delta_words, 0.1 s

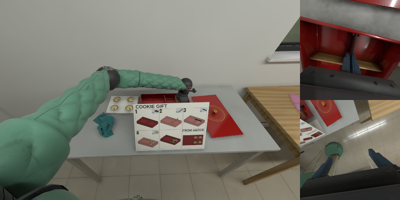R 632 181 187, 0 100 0, 99 0 -14, 110. L 235 734 653, 0 100 0, 3 0 -100, 4. Base. Head 8 46. Camera 1567, 0 72 70, 100 1 0

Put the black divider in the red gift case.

R right 0 tipaway 0 L left 1 down 3 tipaway 0 close 4 B500500500 E502501
